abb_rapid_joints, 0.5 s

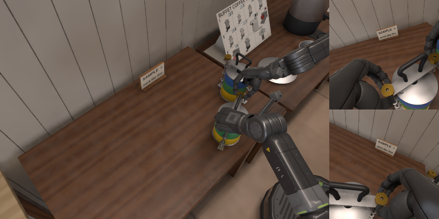R joints 106 6 -99 73 67 -62 92, 614 95 188, 5 34 -94, 99 -16 0, 21, tips 14 30 124, 24 66 125, 6 66 125, -10 40 58, -21 39 52. L joints 94 56 -82 93 81 -57 45, 591 240 188, 0 -35 -94, -100 1 0, 21, tips 17 -27 124, 24 -64 126, 6 -61 123, -10 -41 58, -21 -41 52. Torso joints 248. Base. Camera 507 728 883, 35 -47 -81, -81 -58 -1
T_ROB_R: MoveAbsJ [105.8,6.0,-99.2,73.4,67.5,-61.6,92.2], vmax, fine, tool0;
T_ROB_R: g_MoveTo 21.2;
T_ROB_R: Set_thumb [14.0,29.6,124.0];
T_ROB_R: Set_index [24.4,65.7,125.4];
T_ROB_R: Set_middle [6.4,66.0,125.4];
T_ROB_R: Set_ring [-9.5,40.4,57.7];
T_ROB_R: Set_little [-21.1,39.5,52.4];
T_ROB_L: MoveAbsJ [94.1,55.8,-81.8,92.6,80.8,-57.4,45.3], vmax, fine, tool0;
T_ROB_L: g_MoveTo 20.6;
T_ROB_L: Set_thumb [16.6,-26.8,124.4];
T_ROB_L: Set_index [24.2,-63.8,125.6];
T_ROB_L: Set_middle [5.8,-61.2,123.4];
T_ROB_L: Set_ring [-9.5,-40.8,57.6];
T_ROB_L: Set_little [-21.5,-40.9,52.4];
Set_torso [248.2];
Set_base [0.0,0.0,0.0];

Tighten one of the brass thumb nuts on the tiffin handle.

T_ROB_R: MoveAbsJ [104.2,-6.1,-96.0,63.6,60.1,-87.4,121.3], vmax, fine, tool0;
T_ROB_R: g_MoveTo 5.4;
T_ROB_R: Set_thumb [18.5,43.5,121.0];
T_ROB_R: Set_index [22.9,58.4,123.5];
T_ROB_R: Set_middle [6.1,59.3,123.1];
T_ROB_R: Set_ring [-10.0,41.3,57.0];
T_ROB_R: Set_little [-21.1,40.5,51.6];
T_ROB_L: MoveAbsJ [91.3,48.5,-75.3,71.4,109.4,-67.2,-8.2], vmax, fine, tool0;
T_ROB_L: g_MoveTo 5.7;
T_ROB_L: Set_thumb [14.4,-37.1,121.3];
T_ROB_L: Set_index [23.1,-55.9,123.7];
T_ROB_L: Set_middle [5.9,-60.1,124.2];
T_ROB_L: Set_ring [-10.5,-41.8,56.5];
T_ROB_L: Set_little [-21.5,-41.9,50.4];
Set_torso [246.0];
Set_base [-0.1,-0.1,0.0];
